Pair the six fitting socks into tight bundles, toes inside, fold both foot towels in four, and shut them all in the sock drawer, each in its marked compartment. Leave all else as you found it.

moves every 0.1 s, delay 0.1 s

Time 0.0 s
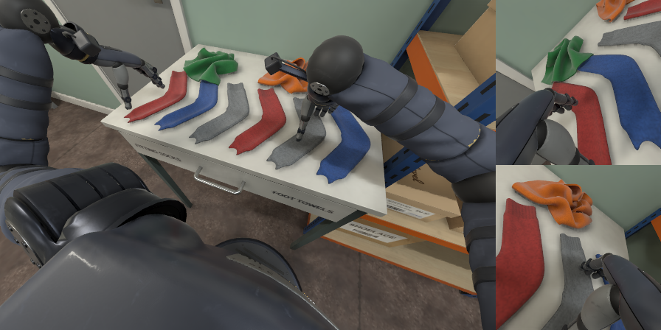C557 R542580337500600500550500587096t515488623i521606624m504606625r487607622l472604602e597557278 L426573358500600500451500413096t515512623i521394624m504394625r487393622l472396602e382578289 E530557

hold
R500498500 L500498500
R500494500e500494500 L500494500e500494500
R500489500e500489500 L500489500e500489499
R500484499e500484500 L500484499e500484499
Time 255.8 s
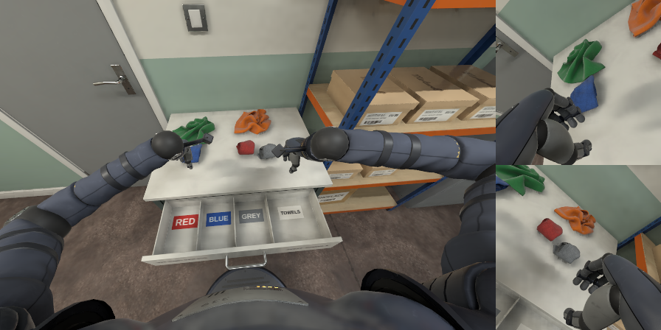C552 R536612340500600500485500599047t515516624i521578625m504578625r487578622l473581609e619560296 L445624350500600500535500406028t515474625i521432625m504432625r487432622l473430609e390592278 E495552

R495501519500499500500t500481500m500520500r500520500l500516495
R495502519500498500500t500488499i500508500
R494503520i500505500r500508499
R494504520501499500500
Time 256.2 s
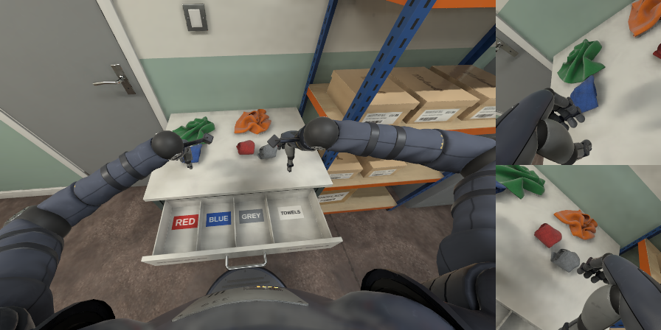C552 R534613349500600500482500598092t515493624i521599626m504601626r487600622l472601604e615561300 L445624350500600500535500406028t515474625i521432625m504432625r487432622l473430609e390592278 E495552

R494504520501498500500
R494504520
R495505520500498500500
R494506519
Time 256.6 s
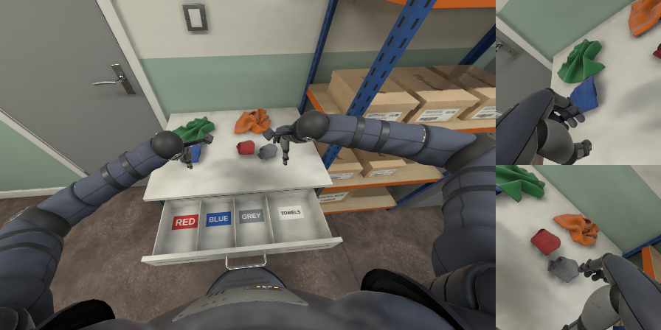C552 R531615359500600500479500598094t515492624i521602626m504601626r487602622l472601604e611562304 L445624350500600500535500406028t515474625i521432625m504432625r487432622l473430609e390592278 E495552

R495507519500499500500
R495507519500498500500
R495508518
R495508517501498501500
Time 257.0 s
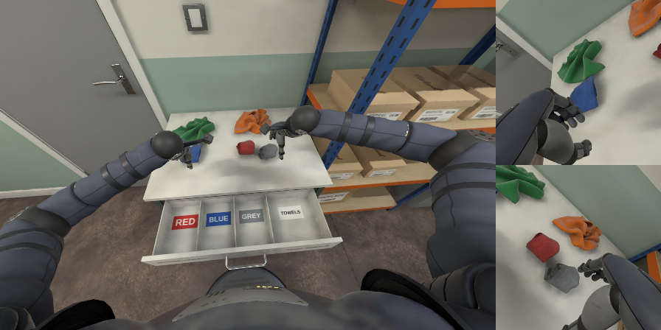C552 R529618366500600499477501597094t515492624i521602626m504601626r487602622l472601604e606563307 L445625350500600500535500406028t515474625i521432625m504432625r487432622l473430609e390592278 E495552

R495509516501498501500
R495509516500498500500
R495510515500498500500
R496510514501498500500
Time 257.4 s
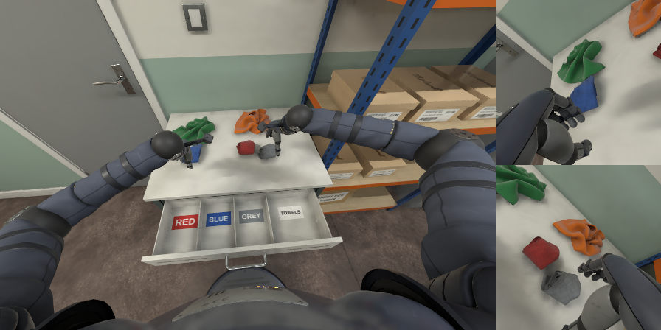C552 R526622374500600500474500597094t515492624i521602626m504601626r487602622l472601604e602565310 L445624350500600500535500406028t515474625i521432625m504432625r487432622l473430609e390592278 E495552

R496510512501498500500
R496510511
R497512511500498500500
R497513511500498500500
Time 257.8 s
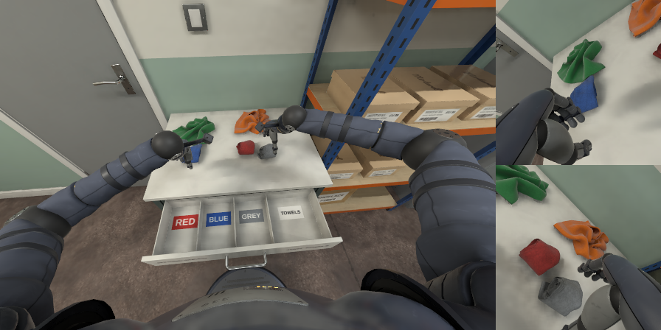C552 R525627379500600500472500596094t515492624i521602626m504601626r487602622l472601604e598568312 L445624350500600500535500406028t515474625i521432625m504432625r487432622l473430609e390592278 E495552

R497516510500498500500
R497518508500497500500
R498519506
R498519504501498500500
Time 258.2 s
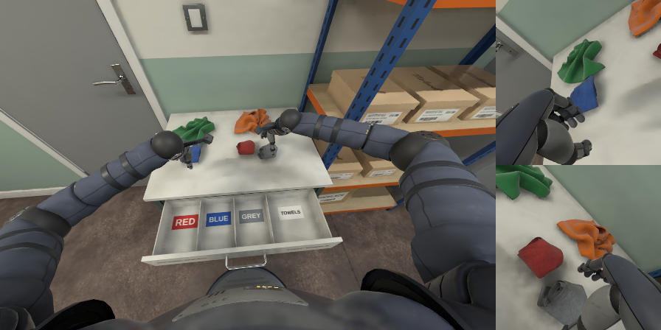C552 R523634383500600499468501595094t515492624i521602626m504601626r487602622l472601604e595571313 L445625350500600500535500406028t515474625i521432625m504432625r487432622l473430609e390592278 E495552

R499517502
R500516501
R500516500
R500515500
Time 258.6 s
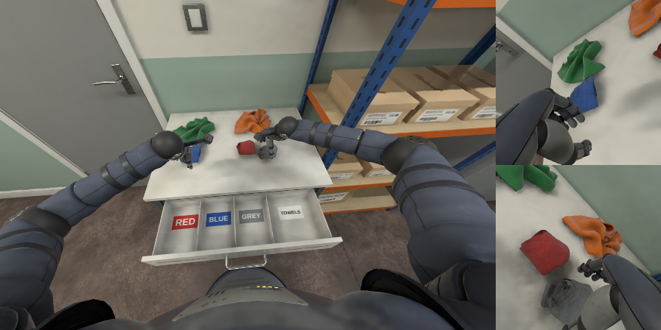C552 R523642384500600500467500594094t515492624i521602626m504601626r487602622l472601604e593574313 L445624350500600500535500406028t515474625i521432625m504432625r487432622l473430609e390592278 E495552

R500515500
R500513500501500501500
R500508499
hold
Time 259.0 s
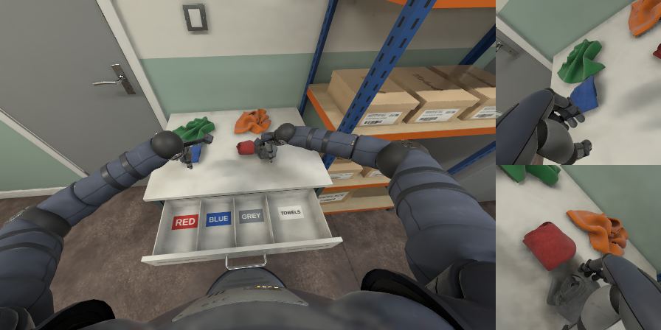C552 R523648384499600501467499594094t515492624i521602626m504601626r487602622l472601604e592577312 L445625350500600500535500406028t515474625i521432625m504432625r487432622l473430609e390592278 E495552

hold
hold
Rt500506501i500498500m500496500r500496500l500497501
Rt500514501i500490500m500489500r500489500l500491504
Ri500489500m500488500r500489500l500493503
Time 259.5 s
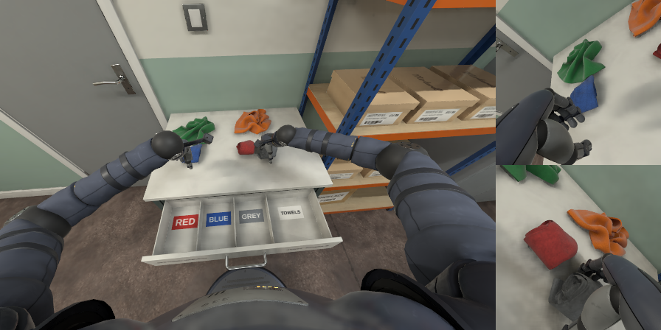C552 R523648384499600501467499594088t515496624i521599626m504599625r487599622l472598605e592577312 L445625350500600500535500406028t515474625i521432625m504432625r487432622l473430609e390592278 E495552

Rt500510500i500491500m500488500r500489500l500493503
Rt500509500i500491500m500488500r500489500l500488502
R500500500t500510500i500490500m500488500r500488500l500485501
R500501500t500509500i500491500m500488500r500488500l500488500
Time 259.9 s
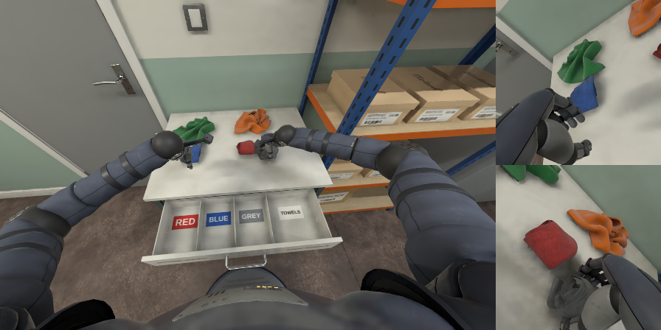C552 R523648384499600501467499594058t515510625i521585626m504582626r487583622l472584610e592577312 L445625350500600500535500406028t515474625i521432625m504432625r487432622l473430609e390592278 E495552

Rt500509500i500490500m500487500r500488500l500490500
R500501500t500509500i500487500m500487500r500488500l500488500
R500502500t500510499i500486499m500494499l500490500
Rt500511499i500492499m500494499r500494500
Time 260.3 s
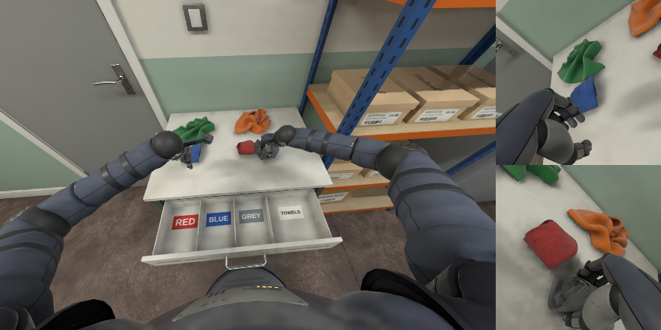C552 R523649384499600501467499594032t515521625i521570626m504566626r487568622l472568609e592578312 L445625350500600500535500406028t515474625i521432625m504432625r487432622l473430609e390592278 E495552

Rt500505500i500494500r500496500
R500501500t500504500i500497500
Rt500501499i500499499m500500501r500496500l500497500
Rt501515496i500493498m500496499r500494500l500494500
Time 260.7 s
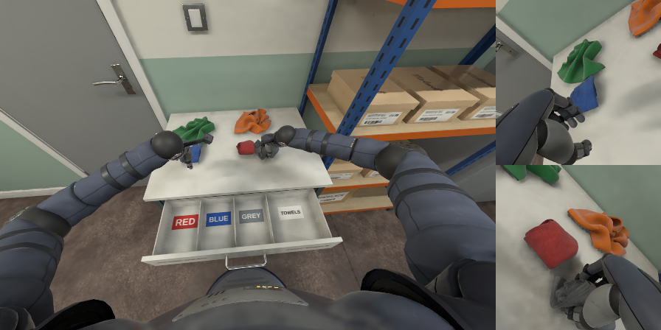C552 R523649384499600501467499594021t515527625i521563626m504563625r487563622l472565609e592578312 L445624350500600500535500406028t515474625i521432625m504432625r487432622l473430609e390592278 E495552

Rt502526491i499487496m500493497
Rt503528489i499485495m500492496
R500501499t502520492i499489496m500494498r500498499
Rt502516494i500491497r500498499l500499500
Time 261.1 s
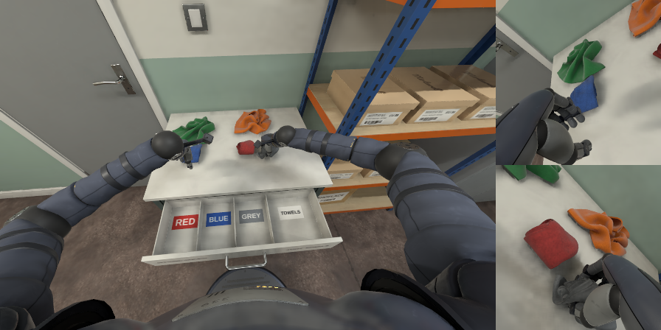C552 R523649384499600501466499594009t515536622i521559624m504560624r487559622l472559609e592578312 L445625350500600500535500406028t515474625i521432625m504432625r487432622l473430609e390592278 E495552

R501501500t502512496i500493498m501496499r500497500
Rt501509498i500494499l500498500
Rt501505499i500496500m500497500
Rt500504500i500497500r501498499
Rt500503499r501497499l501499500
Rt500503499l501498500
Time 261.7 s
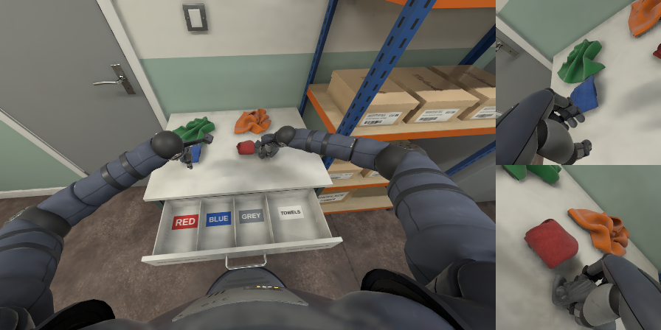C552 R523649384499600501466499594012t515532624i521560625m504560625r488555622l473556609e592578312 L445625350500600500535500406028t515474625i521432625m504432625r487432622l473430609e390592278 E495552

Ri500498499r500497500
Rt500502500l500499500
hold
Rt500502500
R500502500i500499500m500499500
hold
Rt500502500
R500501499
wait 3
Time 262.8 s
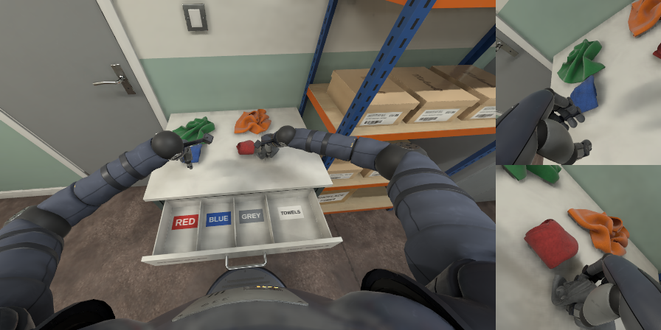C552 R523649384499600501467499594013t515532625i521560626m504559626r487554622l473555609e592578312 L445624350500600500535500406028t515474625i521432625m504432625r487432622l473430609e390592278 E495552

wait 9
R500501500
hold
hold
R500493500
R500485500
R500480500
R500481500
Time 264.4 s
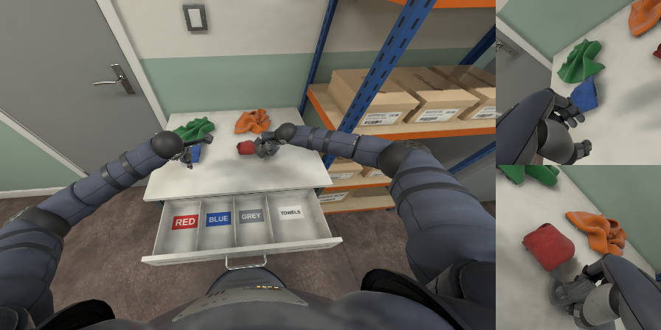C552 R523644384499600501467499594014t516531625i521560626m504559626r487554622l473555609e593575312 L445625350500600500535500406028t515474625i521432625m504432625r487432622l473430609e390592278 E495552

R500483500
R499486498
R499488495500501499500
R498489492500502499500
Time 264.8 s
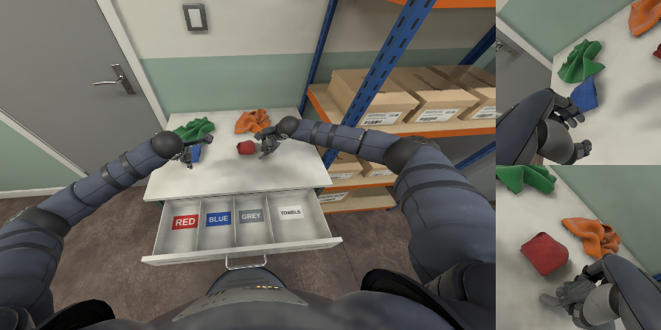C552 R523637383500600501467499594014t516531625i521560626m504559626r487554622l473555609e595572312 L445625350500600500535500406028t515474625i521432625m504432625r487432622l473430609e390592278 E495552

R496491487
R495492482499501500500
R494493479499501500500
R494495477499502500500
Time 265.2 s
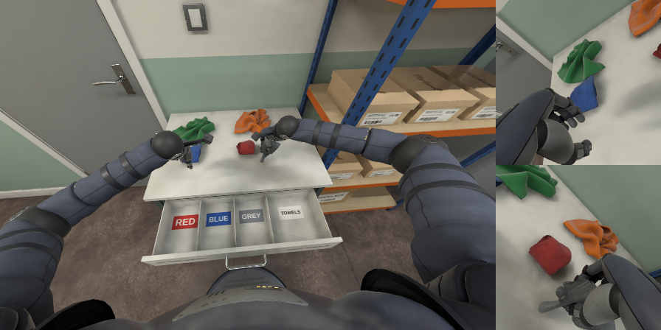C552 R521634376500600501469500595014t516531625i521560626m504559626r487554622l473555609e597571311 L445624350500600500535500406028t515474625i521432625m504432625r487432622l473430609e390592278 E495552

R494496475
R493497475500501500500
R493498475
R494500477499501500500
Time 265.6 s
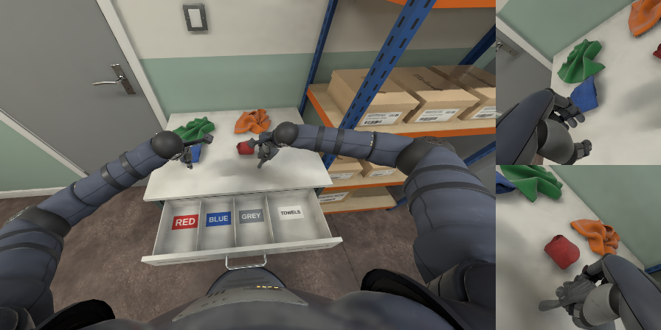C552 R518632365500600501471500596014t516531625i521560626m504559626r487554622l473555609e599572310 L445624350500600500535500406028t515474625i521432625m504432625r487432622l473430609e390592278 E495552

R497500486
hold
Rm500498500l500499500
hold
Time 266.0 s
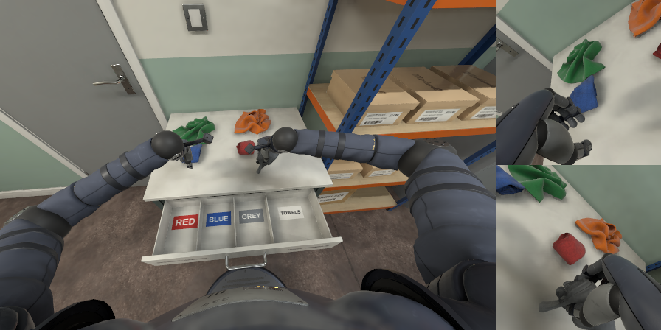C552 R517632361500600500472500596014t515531625i521560626m504559626r487554622l473555609e600572310 L445625350500600500535500406028t515474625i521432625m504432625r487432622l473430609e390592278 E495552

hold
Ri500498500r500498499
hold
Rt500503499
Rt500504499i499497499m500498499
hold
R498500495
R495500488
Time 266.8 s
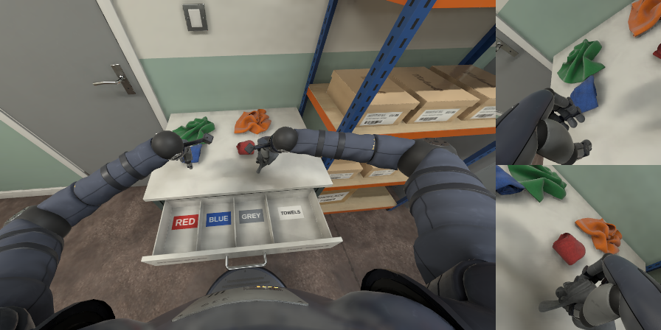C552 R517632361500600500472500596013t515531625i521559626m504558626r487553622l473554609e600572310 L445625350500600500535500406028t515474625i521432625m504432625r487432622l473430609e390592278 E495552

R494500484500501499500
R494500482
R494500482500501500500
R494500483
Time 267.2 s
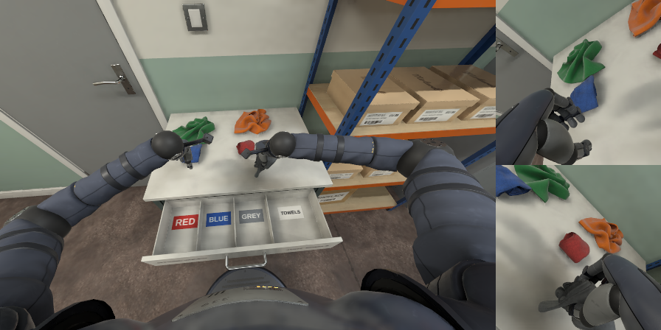C552 R514632354501600500473500596013t515531625i521559626m504558626r487553622l473554609e599573310 L445625350500600500535500406028t515474625i521432625m504432625r487432622l473430609e390592278 E495552

R494501483500501500500
R494501482
R494501482500501500500
R494501483
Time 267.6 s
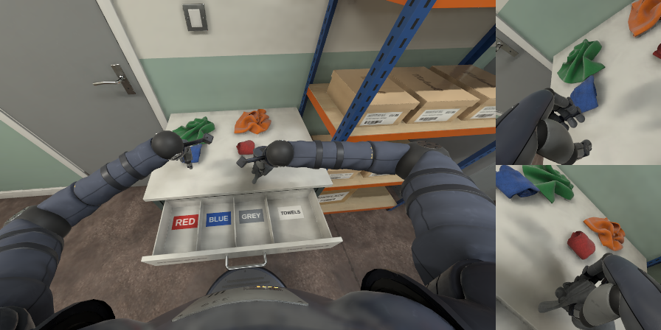C552 R512633347500600500474500597013t515531625i521559626m504558626r487553622l473554609e598575310 L445625350500600500535500406028t515474625i521432625m504432625r487432622l473430609e390592278 E495552

R494501483500501500500
R494501483
R495501483500501500500
R495501483
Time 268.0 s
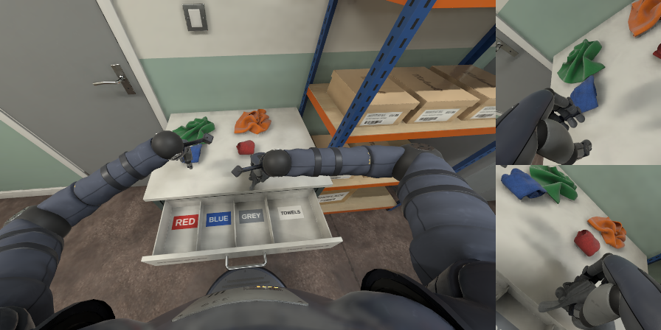C552 R509633339500600500475500597013t515531625i521559626m504558626r487553622l473554609e596577310 L445625350500600500535500406028t515474625i521432625m504432625r487432622l473430609e390592278 E495552

R495501484500501500500
R495502484499502500500
R496502485
R496502486
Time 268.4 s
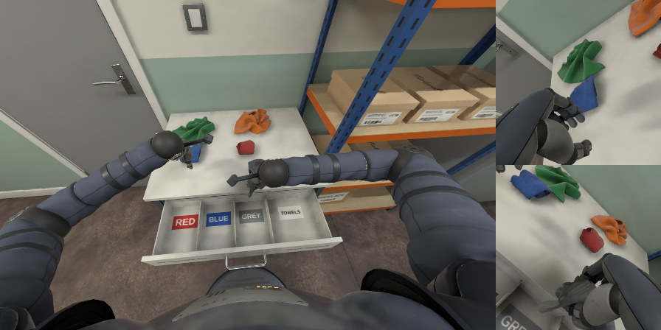C552 R507634332500600500477500597013t515531625i521559626m504558626r487553622l473554609e594579310 L445625350500600500535500406028t515474625i521432625m504432625r487432622l473430609e390592278 E495552

R497502486500501500500
R497502487
R497503488500501500500
R498503489500502500500
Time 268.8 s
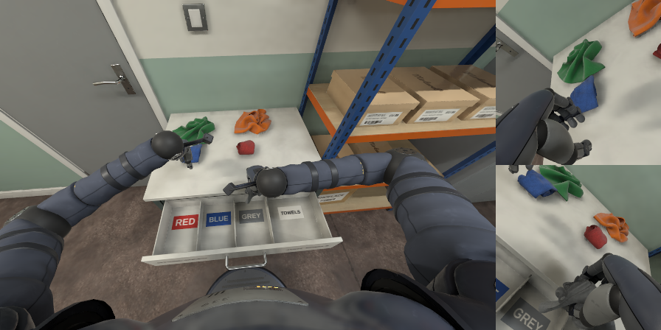C552 R506635326500600500478500598013t515531625i521559626m504558626r487553622l473554609e592582311 L445624350500600500535500406028t515474625i521432625m504432625r487432622l473430609e390592278 E495552

R499504490
R499505490
R499509490
R500514491
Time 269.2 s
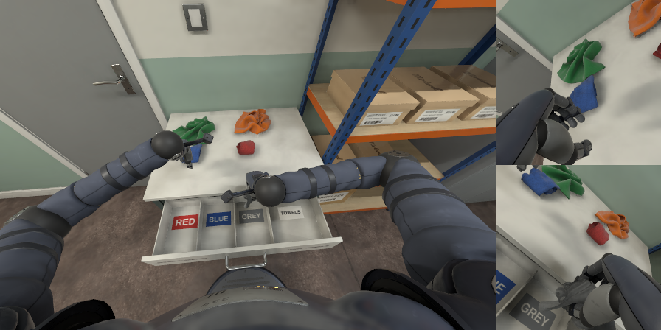C552 R505637322500600500480500598013t515531625i521559626m504558626r487553622l473554609e590584310 L445625350500600500535500406028t515474625i521432625m504432625r487432622l473430609e390592278 E495552

R501518492
R500521493
R500522495
R500521497
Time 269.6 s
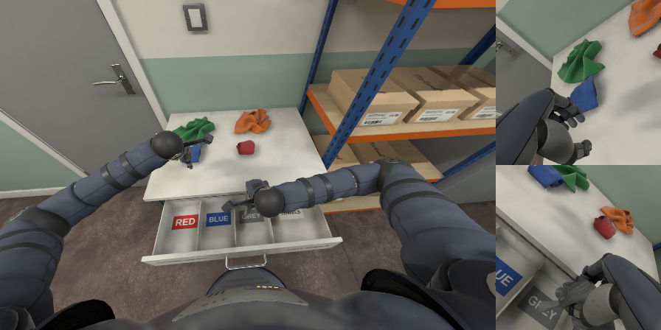C552 R505645318500600500480500598013t515531625i521559626m504558626r487553622l473554609e590589308 L445624350500600500535500406028t515474625i521432625m504432625r487432622l473430609e390592278 E495552

R500520498e495498503
R500518500e491487511
R500517502e489484513
R500518502e488485512
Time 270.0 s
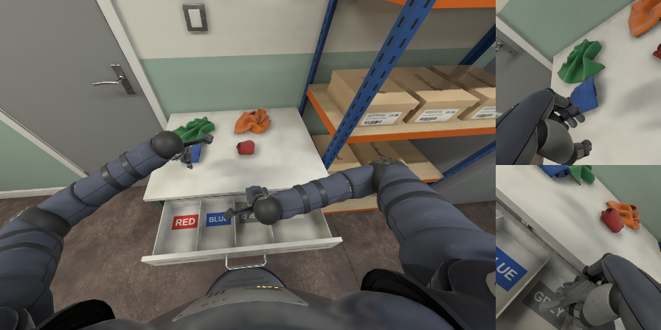C552 R505654318500600500480500598013t515531625i521559626m504558626r487553622l473554609e587585311 L445624350500600500535500406028t515474625i521432625m504432625r487432622l473430609e390592278 E495552

R500518501e486485512
R500517501e484487511
R500517501e483487511
R500517501e481488510
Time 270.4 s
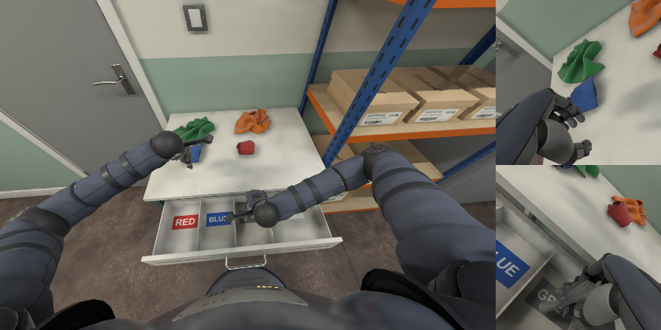C552 R505662319500600500480500598013t515531625i521559626m504558626r487553622l473554609e580580316 L445624350500600500535500406028t515474625i521432625m504432625r487432622l473430609e390592278 E495552

R500517500e479489509
R500517498e477489509
R499513496e478492507
R499509494e481494505
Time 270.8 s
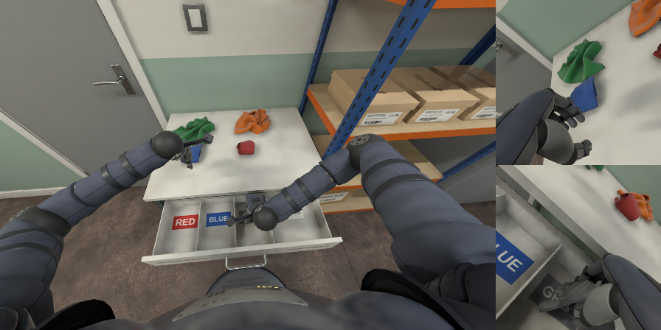C552 R505670318500600500480500598013t515531625i521559626m504558626r487553622l473554609e571575320 L445625350500600500535500406028t515474625i521432625m504432625r487432622l473430609e390592278 E495552

R499506490e483497503
R498504486e484499502
R498503484e483501501
R498503484e483501501
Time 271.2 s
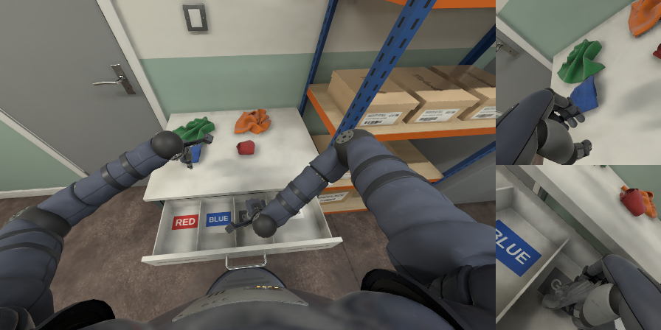C552 R504672313500600500480500598013t515531625i521559626m504558626r487553622l473554609e564575321 L445625350500600500535500406028t515474625i521432625m504432625r487432622l473430609e390592278 E495552

R497504486e486503500
R497504489e487504499
R498507492e487504499
R499510494e486503499
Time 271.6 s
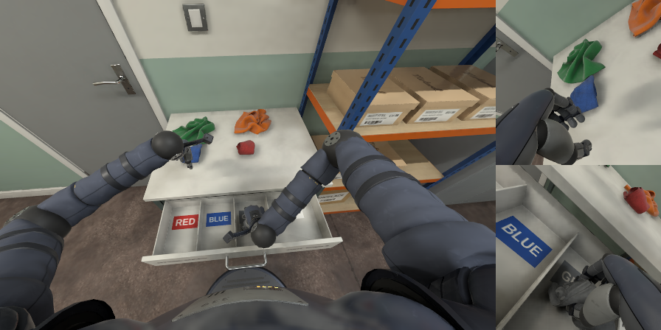C552 R503674308500600500480500598013t515531625i521559626m504558626r487553622l473554609e558576321 L445625350500600500535500406028t515474625i521432625m504432625r487432622l473430609e390592278 E495552

R499507497e490502499
R499503498
hold
hold
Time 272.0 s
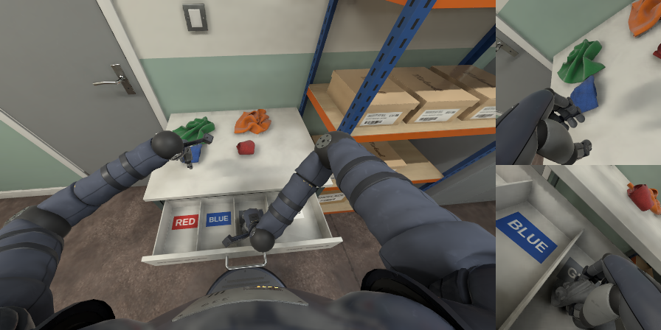C552 R503677306500600500480500598013t515531625i521559626m504558626r487553622l473554609e555576320 L445625350500600500535500406028t515474625i521432625m504432625r487432622l473430609e390592278 E495552

R500500501
R500501502
R500502503
hold
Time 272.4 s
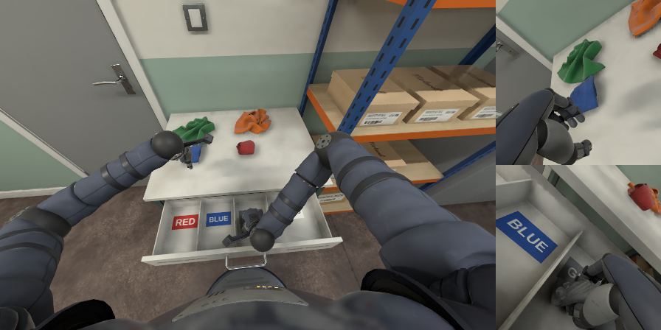C552 R503677307500600500480500598013t515531625i521559626m504558626r487553622l473554609e555577320 L445625350500600500535500406028t515474625i521432625m504432625r487432622l473430609e390592278 E495552

R500501501
hold
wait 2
Rt500501500i500501500m500502500r500502501l499503501
Rt500489501i501514502m500515502r499517503l497516503
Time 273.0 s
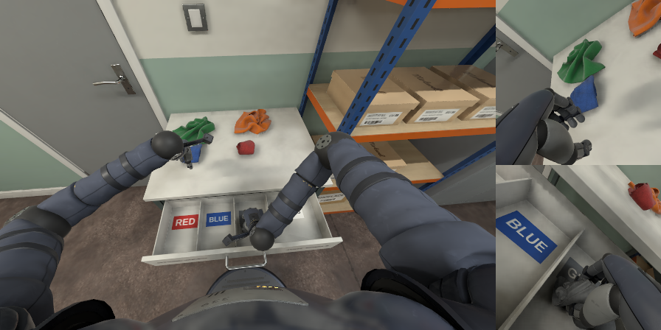C552 R503678308500600500480500598016t515530625i521561626m504560626r487555622l472557610e555577320 L445625350500600500535500406028t515474625i521432625m504432625r487432622l473430609e390592278 E495552

Rt500476500i500524501m500524501r500529502l498528501
Rt500473499i500527499m501525499r501529499l501532497
Ri500519498l501518497
Rm500511499r501511498l502511496
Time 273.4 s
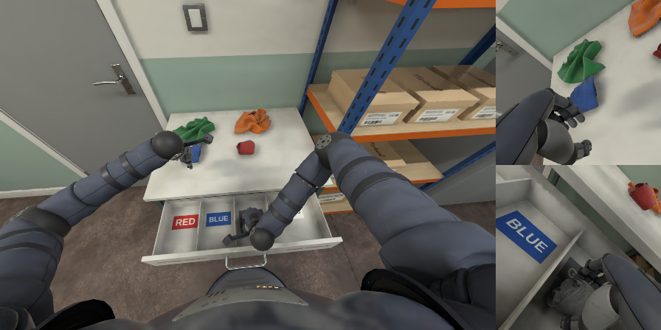C552 R503678308500600500480500598069t515504625i521589626m504587626r488586623l471589609e555577320 L445625350500600500535500406028t515474625i521432625m504432625r487432622l473430609e390592278 E495552

Rr500507499
Rl501503499
R500499500l501500501
hold
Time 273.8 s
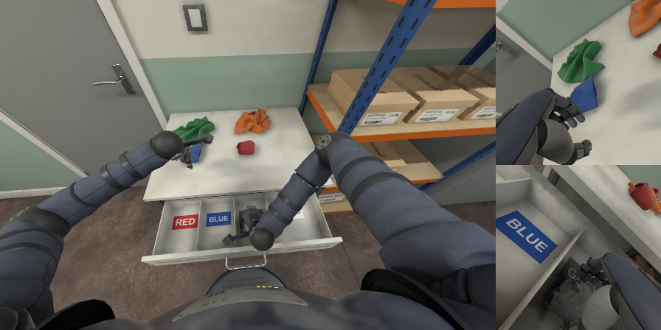C552 R503677308500600500480500598076t515501624i521592625m504592626r488593622l472594608e555576320 L445625350500600500535500406028t515474625i521432625m504432625r487432622l473430609e390592278 E495552

Rl500501500
hold
hold
hold
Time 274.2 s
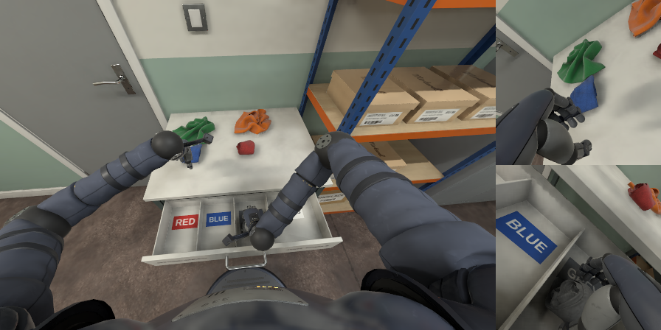C552 R503677308500600500480500598076t515501624i521592625m504592626r488593622l472595607e555576320 L445625350500600500535500406028t515474625i521432625m504432625r487432622l473430609e390592278 E495552

hold
R500499500
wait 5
R500499500
hold
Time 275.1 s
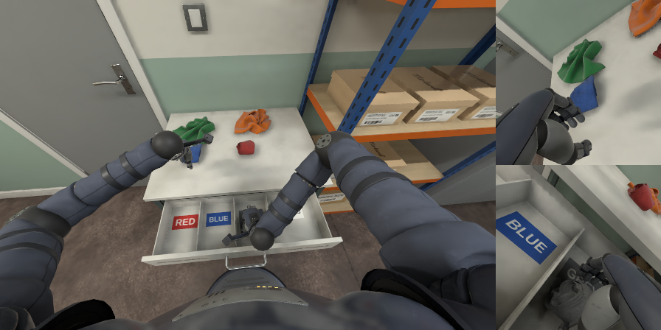C552 R503677308500600500480500598076t515501624i521592625m504592626r488593622l472595607e555576320 L445625350500600500535500406028t515474625i521432625m504432625r487432622l473430609e390592278 E495552

hold
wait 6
R500492499e507500500
R500485499e514500500
R500482501e516500499
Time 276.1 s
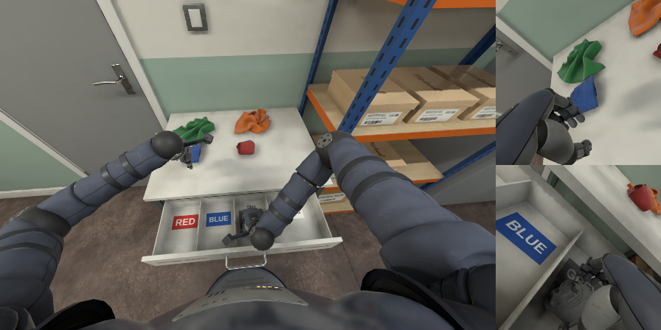C552 R503674307500600500480500598076t515501624i521592625m504592626r488593622l472595607e559576321 L445625350500600500535500406028t515474625i521432625m504432625r487432622l473430609e390592278 E495552

R500482501e518500499
R500482501e518501498
R500481501e517500498
R500480502e512495500
